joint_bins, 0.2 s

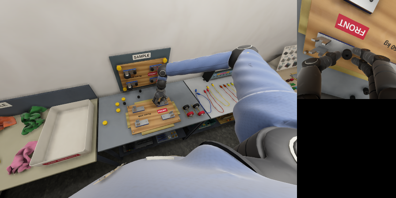R joints 82 44 -108 107 -69 -13 39, 668 -246 69, 1 0 -100, -39 92 0, 28, tips 0 -26 177, 15 25 178, -15 25 179. Torso joints 856. Camera 130 -24 864, 60 -13 -79, -22 -98 0

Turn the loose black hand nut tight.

132 126 123 128 130 130 58 48 128 128 128 128 128 128 128 128 128 128
